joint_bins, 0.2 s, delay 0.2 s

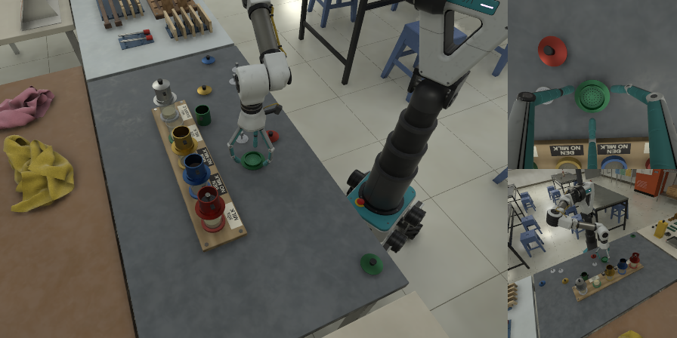R joints 99 61 -124 117 80 -64 22, 492 -318 32, 0 0 -100, 82 57 0, 83, tips 0 -48 200, 42 24 199, -42 24 199. Torso joints 404. Base. Camera 998 184 860, -44 -44 -78, -69 73 -2

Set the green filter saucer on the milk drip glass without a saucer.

128 128 128 128 128 128 128 60 128 131 128 124 126 128 132 126 128 128 128 128 128
